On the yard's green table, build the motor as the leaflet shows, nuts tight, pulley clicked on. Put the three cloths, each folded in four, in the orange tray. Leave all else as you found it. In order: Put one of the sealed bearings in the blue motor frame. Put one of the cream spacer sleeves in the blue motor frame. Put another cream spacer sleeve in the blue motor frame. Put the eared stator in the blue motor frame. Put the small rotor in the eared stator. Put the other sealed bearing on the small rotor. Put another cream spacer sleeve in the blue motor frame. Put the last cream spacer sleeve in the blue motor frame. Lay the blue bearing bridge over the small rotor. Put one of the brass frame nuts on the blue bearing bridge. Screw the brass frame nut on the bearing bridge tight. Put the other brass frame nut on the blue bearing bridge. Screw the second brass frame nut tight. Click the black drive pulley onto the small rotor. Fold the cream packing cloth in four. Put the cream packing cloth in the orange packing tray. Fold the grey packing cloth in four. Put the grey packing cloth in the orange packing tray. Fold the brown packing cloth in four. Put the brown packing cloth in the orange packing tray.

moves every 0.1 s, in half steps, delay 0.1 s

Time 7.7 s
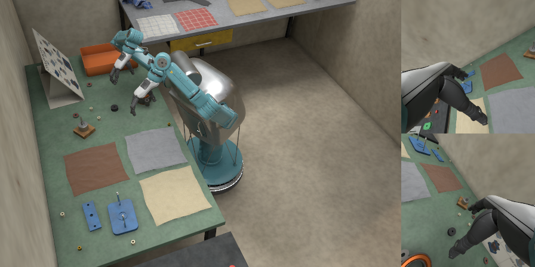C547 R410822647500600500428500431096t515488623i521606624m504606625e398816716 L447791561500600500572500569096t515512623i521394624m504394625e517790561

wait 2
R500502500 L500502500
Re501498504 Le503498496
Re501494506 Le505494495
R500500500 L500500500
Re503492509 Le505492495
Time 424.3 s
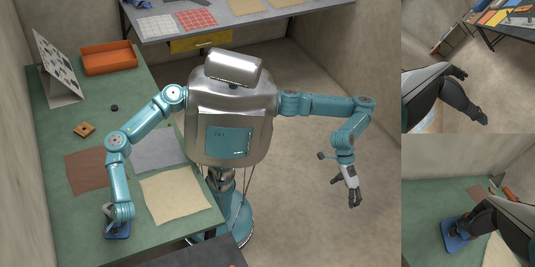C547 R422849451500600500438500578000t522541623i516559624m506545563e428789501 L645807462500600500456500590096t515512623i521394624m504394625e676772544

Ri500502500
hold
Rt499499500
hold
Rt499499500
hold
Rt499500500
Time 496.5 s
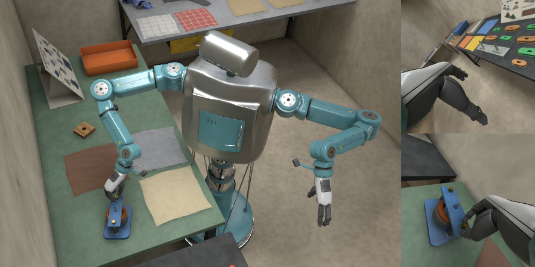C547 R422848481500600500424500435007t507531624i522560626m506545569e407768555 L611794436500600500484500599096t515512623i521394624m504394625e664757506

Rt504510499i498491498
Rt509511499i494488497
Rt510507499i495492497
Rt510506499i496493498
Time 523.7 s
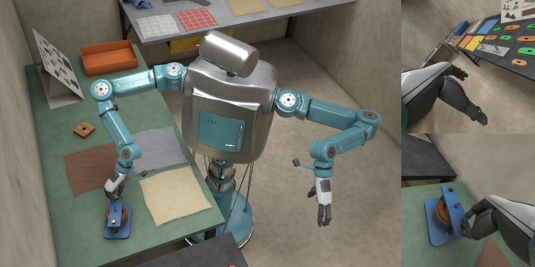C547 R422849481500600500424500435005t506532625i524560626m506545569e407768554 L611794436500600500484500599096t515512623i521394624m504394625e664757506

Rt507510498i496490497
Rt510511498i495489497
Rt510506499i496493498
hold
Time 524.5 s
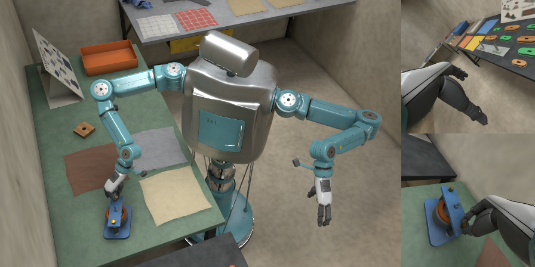C547 R422849481500600500424500435000t508537625i522555626m506545569e407768554 L611794436500600500484500599096t515512623i521394624m504394625e664757506

Rt510510496i497490496
Ri498489496
hold
Rt503499500i498501500
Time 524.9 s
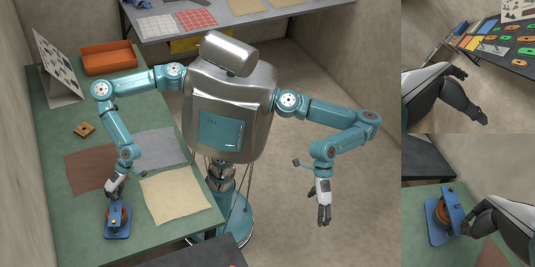C547 R422849481500600500424500435002t512535625i517557626m506545569e407768554 L611794436500600500484500599096t515512623i521394624m504394625e664757506

Rt503497500i499504500
Rt501496500i499505500
Rt498497499i503503499
Rt492500500i507500500
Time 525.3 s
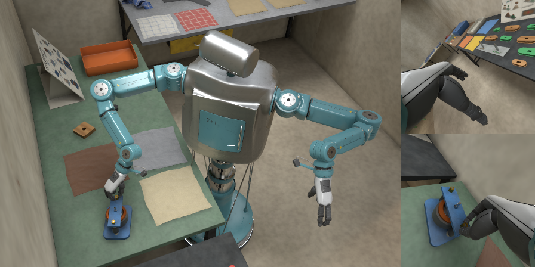C547 R422849481500600500424500435007t515531625i516560626m506545569e407768554 L611794436500600500484500599096t515512623i521394624m504394625e664757506

Rt488504500i510497500
Rt489506500i509495500
Rt496508499i504493499
Rt505510499i498491498
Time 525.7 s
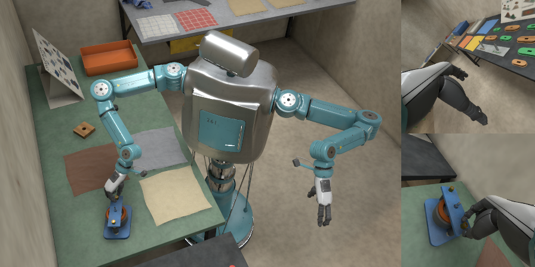C547 R422849481500600500424500435002t503534625i527557626m506545569e407768554 L611794436500600500484500599096t515512623i521394624m504394625e664757506

Rt510511498i495489497
Rt511507499i495492498
hold
hold
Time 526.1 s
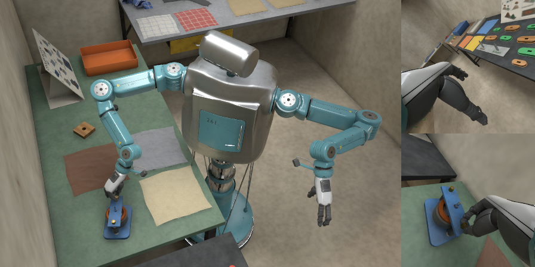C547 R422849481500600500424500435000t506539624i524554626m506545569e407768554 L611794436500600500484500599096t515512623i521394624m504394625e664757506

Rt509508498i497492497
Rt509508497i496491496
Rt510509497
Ri497490496
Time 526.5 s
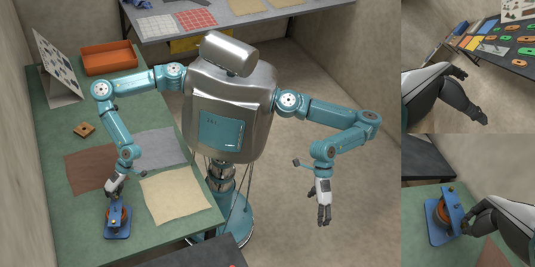C547 R422849481500600500424500435000t509536625i520556626m506545569e407768554 L611794436500600500484500599096t515512623i521394624m504394625e664757506

Rt509512496
Ri499489496
Rt504500500i498501500
Rt503497500i498503500
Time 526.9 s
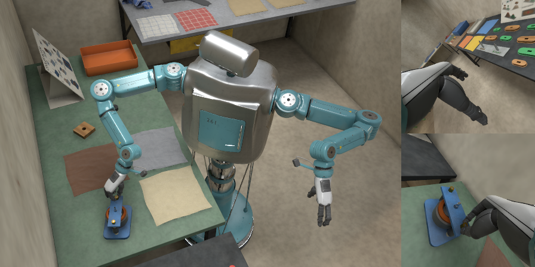C547 R422849481500600500424500435002t512535625i517557626m506545569e407768554 L611794436500600500484500599096t515512623i521394624m504394625e664757506

Rt502496499i499505499
Rt499497499i501503499
Rt494499500i506501500
Rt490503500i510498500
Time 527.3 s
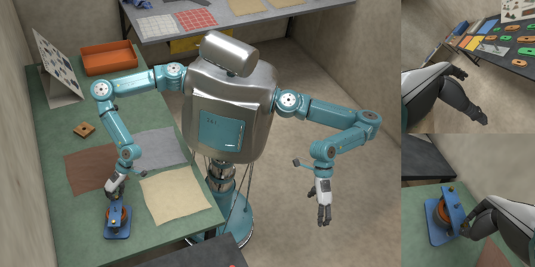C547 R422849481500600500424500435008t514531624i516561625m506545569e407768554 L611794436500600500484500599096t515512623i521394624m504394625e664757506

Rt489506500i510495500
Rt494507500i506494500
Rt501508499i500492499
Rt507510499i495489498
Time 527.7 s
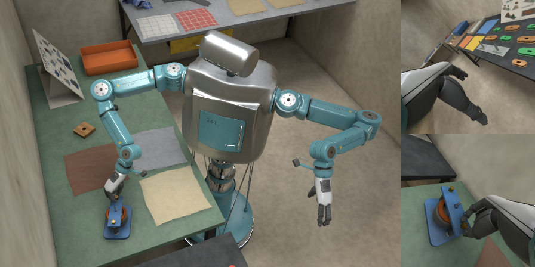C547 R422849481500600500424500435000t503536624i527556626m506545569e407768554 L611794436500600500484500599096t515512623i521394624m504394625e664757506

Rt509511498i494488496
Rt510506500i496493498
Rt510506499i497493497
Rt510507498i497493497
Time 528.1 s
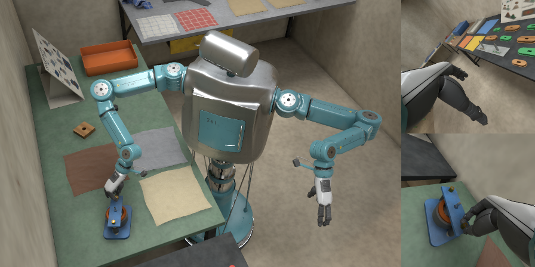C547 R422849481500600500424500435000t506538625i523554626m506545569e407768554 L611794436500600500484500599096t515512623i521394624m504394625e664757506

Rt510508497i497492496
Ri496491496
Rt509510497
Rt509511496i497490496
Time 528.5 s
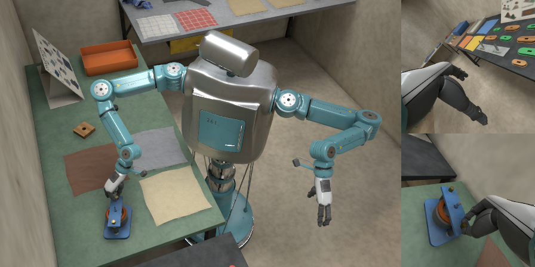C547 R422849481500600500424500435000t510536625i520556626m506545569e407768554 L611794436500600500484500599096t515512623i521394624m504394625e664757506

hold
Rt508512496
Rt503499500i499502500
Rt502496500i499505500
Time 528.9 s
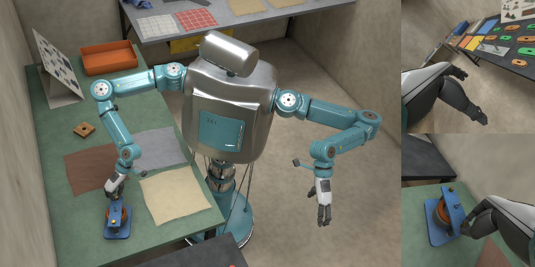C547 R422849481500600499424500435002t513534625i516557626m506545569e407768554 L611794436500600500484500599096t515512623i521394624m504394625e664757506

hold
Rt496498500i503502500
Rt491501500i508499500
Rt488505500i510496500
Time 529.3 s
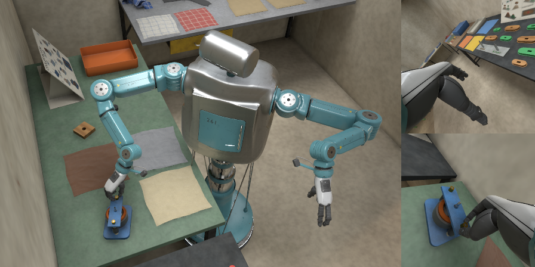C547 R422849481500600500424500435007t514531625i516561626m506545569e407768554 L611794436500600500484500599096t515512623i521394624m504394625e664757506

Rt491507500i508494500
Rt498508499i502493499
R500502500t506510499i497491498
Rt510511498i495489497
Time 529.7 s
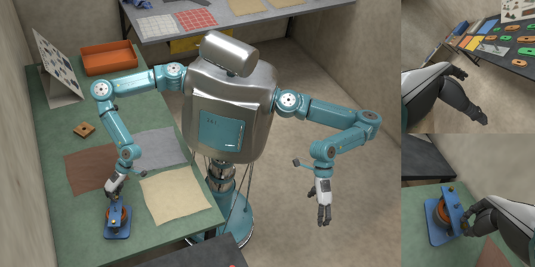C547 R422849481500600500424500435000t503537625i527555626m506545569e407768554 L611794436500600500484500599096t515512623i521394624m504394625e664757506

Rt511506499i496492498
hold
Rt510506499i496493497
Rt509507498i496492496
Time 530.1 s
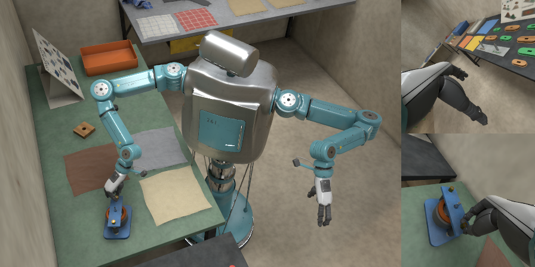C547 R422849481500600500424500435000t507538625i524554626m506545569e407768554 L611794436500600500484500599096t515512623i521394624m504394625e664757506

Rt510509497
Ri497491496
Rt510510496
Rt510511496i498489496
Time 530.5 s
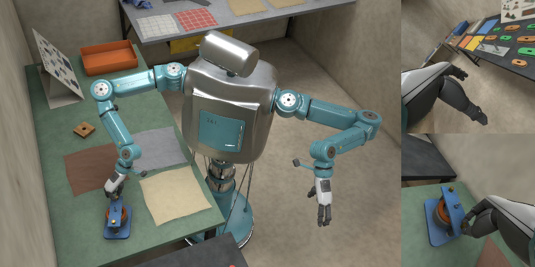C547 R422849481500600499424500435000t509536625i519556626m506545569e407768554 L611794436500600500484500599096t515512623i521394624m504394625e664757506

Ri499489496
Rt504500500i498501500
Rt503497500i499504500
Rt502496500i499505500
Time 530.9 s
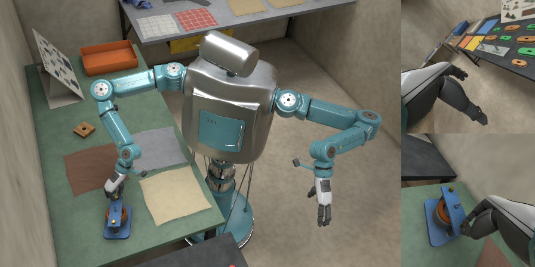C547 R422849481500600499424500435002t513534625i516557626m506545569e407768554 L611794436500600500484500599096t515512623i521394624m504394625e664757506

Rt499497500i502503500
Rt493500500i506501500
Rt489504500i510498500
Rt489506500i510495500
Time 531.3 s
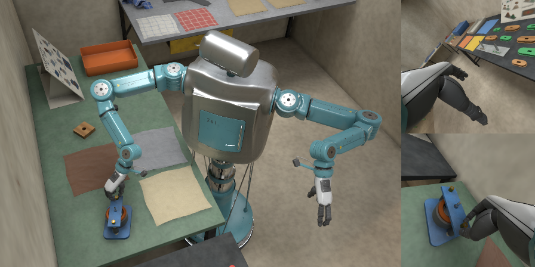C547 R422849481500600500424500435007t513531625i518561626m506545569e407768555 L611794436500600500484500599096t515512623i521394624m504394625e664757506

Rt494507499i505494499
Rt503509499i499492499
Rt509511498i495490497
Rt510510498i495489497
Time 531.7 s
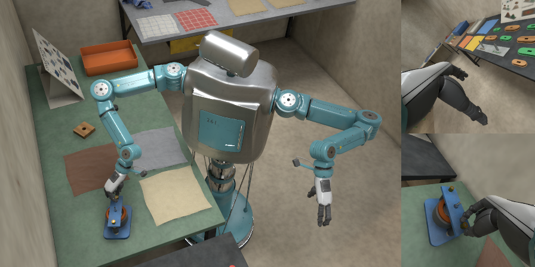C547 R422849481500600500424500435000t504538624i527555625m506545569e407768554 L611794436500600500484500599096t515512623i521394624m504394625e664757506

Rt510506499i496493497
Ri496493497
Rt511506499
Rt510507498i496492497
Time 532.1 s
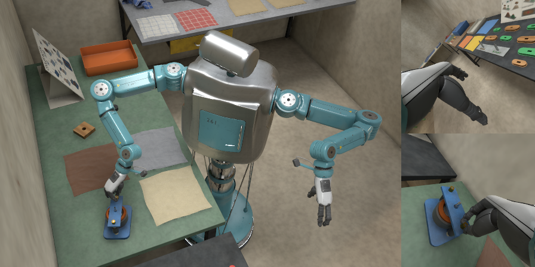C547 R422849481500600499424500435000t506539624i523554626m506545569e407768554 L611794436500600500484500599096t515512623i521394624m504394625e664757506

Rt511508497
Ri496490496
Rt511510497
hold
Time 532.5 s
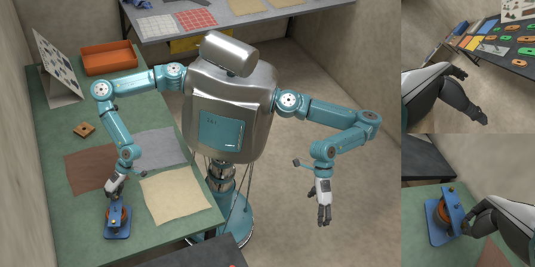C547 R422849481500600499424500435000t508536624i519556626m506545569e407768554 L611794436500600500484500599096t515512623i521394624m504394625e664757506

Rt510512496
Rt507498500i499503500
Rt507495500i499506500
Rt504496500
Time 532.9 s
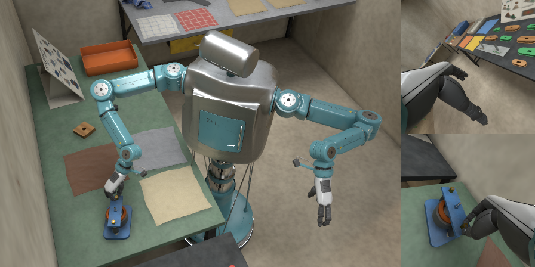C547 R422849481500600499424500435002t510534624i517557626m506545569e408768554 L611794436500600500484500599096t515512623i521394624m504394625e664757506

R498500502t497499500i504502500
Rt490502500i508499500
Rt488506500i510496500
Rt492507500i507494500
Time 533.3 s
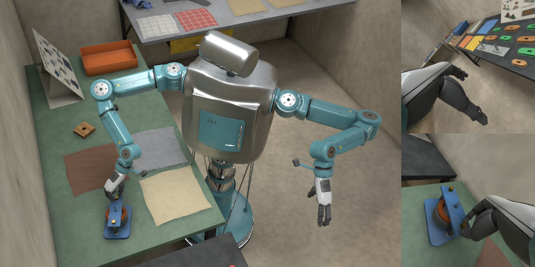C547 R422849481500600500424500435006t508531624i522560626m506545569e407768555 L611794436500600500484500599096t515512623i521394624m504394625e664757506

Rt500508499i502493499
Rt507510499i496490498
Rt510511498i494488496
Rt510507499i495492497
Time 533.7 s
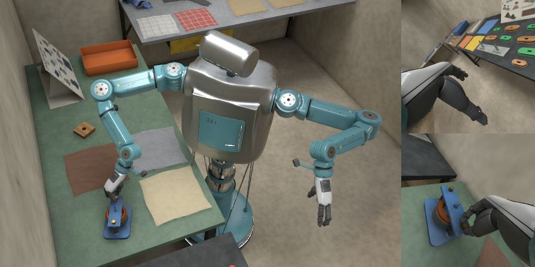C547 R422849481500600500424500435000t505538624i525554626m506545569e407768555 L611794436500600500484500599096t515512623i521394624m504394625e664757506

Rt510507499i497492497
Rt510507498i497492497
Rt511508498
Rt511509497i497491496
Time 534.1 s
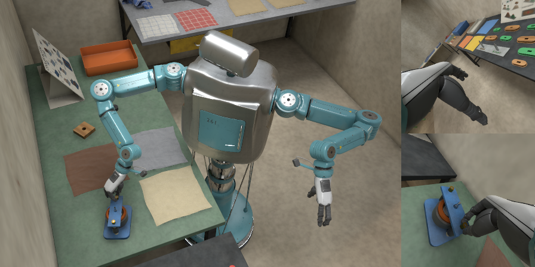C547 R422849481500600500424500435000t507537625i522555626m506545569e407768555 L611794436500600500484500599096t515512623i521394624m504394625e664757506

Ri497490496
Rt510511496i497490496
Rt510511496
hold
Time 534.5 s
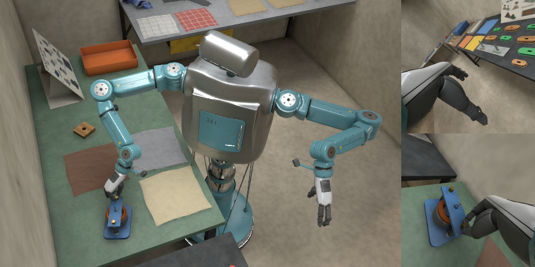C547 R422849481500600499424500435000t508535624i518556626m506545569e407768554 L611794436500600500484500599096t515512623i521394624m504394625e664757506

Rt507499500i498502500
Rt506496500i498505500
Rt505496500i498505500
Rt499498500i502503500
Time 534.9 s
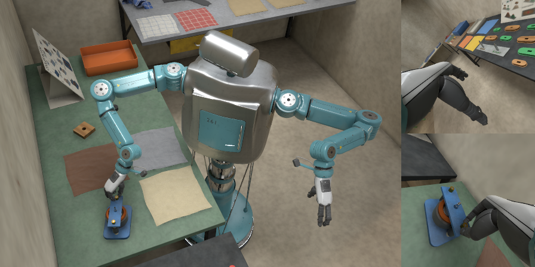C547 R422849481500600500424500435007t514531624i516561626m506545569e407768555 L611794436500600500484500599096t515512623i521394624m504394625e664757506

Rt493501500i507500500
Rt489504500i510497500
Rt490506500i509495500
Rt496507500i504493499
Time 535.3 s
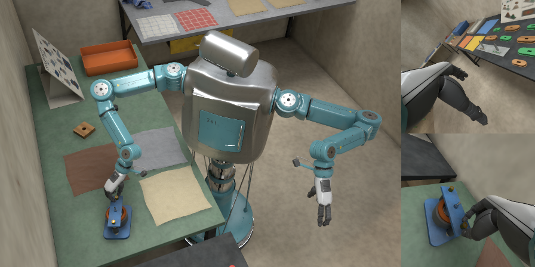C547 R422849481500600500424500435005t506533624i524560626m506545569e407768555 L611794436500600500484500599096t515512623i521394624m504394625e664757506

Rt504509499i498491498
Rt510511499i495488497
Rt511507499i495491497
Ri496492497
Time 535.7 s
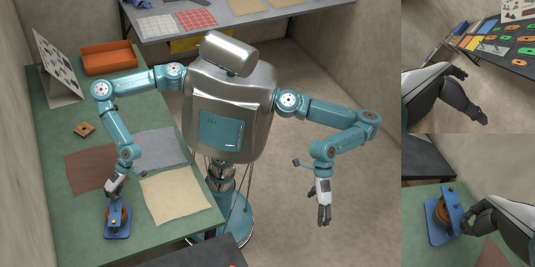C547 R422849481500600500424500435000t505538624i525554626m506545569e407768554 L611794436500600500484500599096t515512623i521394624m504394625e664757506

hold
Rt510508498i497492497
Rt511509497i497491496
Ri496491496
Rt510510496
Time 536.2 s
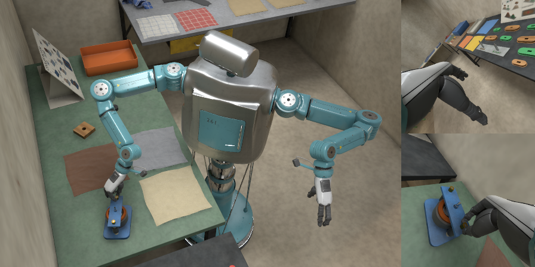C547 R422849481500600500424500435000t508536625i521556626m506545569e407768554 L611794436500600500484500599096t515512623i521394624m504394625e664757506

Rt510511496
Ri499489496
Rt506499500i498501500
Rt506497500i498504500
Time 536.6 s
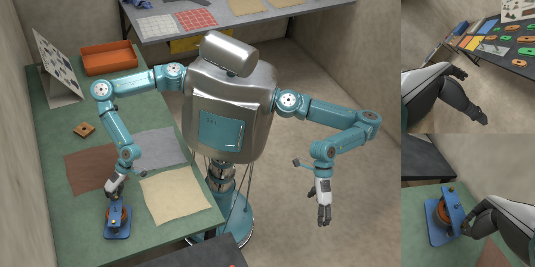C547 R422849481500600499424500435001t509535624i518556626m506545569e407768554 L611794436500600500484500599096t515512623i521394624m504394625e664757506

Rt505496500i498505500
Rt501497500i501504500
Rt495500500i506501500
Rt490503500i510498500
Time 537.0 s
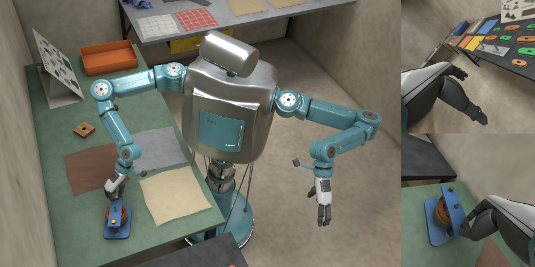C547 R422849481500600500424500435008t514530624i516561626m506545569e407768555 L611794436500600500484500599096t515512623i521394624m504394625e664757506

Rt489506500i510495500
Rt493507500i505494500
Rt501508500i500492499
Rt508511499i496489497
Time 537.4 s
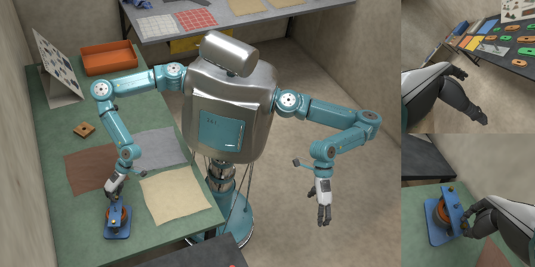C547 R422849481500600500424500435000t503536624i527557626m506545569e407768555 L611794436500600500484500599096t515512623i521394624m504394625e664757506

Rt510511498i495488496
Rt510507499i495492497
Rt510506499
Rt511507498
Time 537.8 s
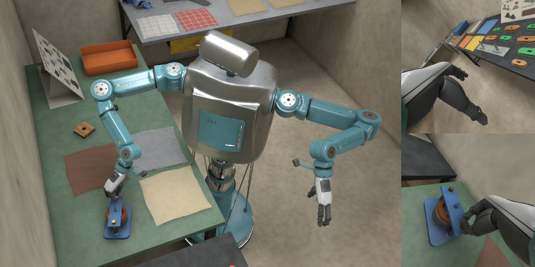C547 R422849481500600500424500435000t505538625i524555626m506545569e407768555 L611794436500600500484500599096t515512623i521394624m504394625e664757506

Ri497491496
Rt511509497i496491496
hold
Rt510511496i497490496
